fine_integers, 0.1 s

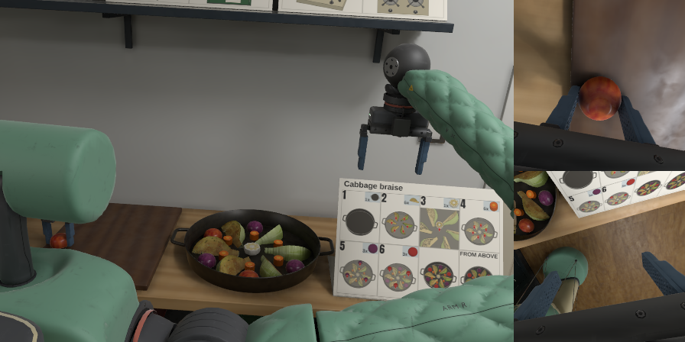R 529 -546 380, 0 0 -100, 0 -100 0, 110. L 676 289 31, -1 0 -100, -5 -100 0, 52. Camera -409 -330 705, 93 6 -36, 9 -99 5
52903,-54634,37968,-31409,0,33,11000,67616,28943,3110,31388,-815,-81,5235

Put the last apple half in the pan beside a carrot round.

52921,-54612,37967,-31402,-2,41,11000,67635,28899,4080,31377,-816,-84,4635
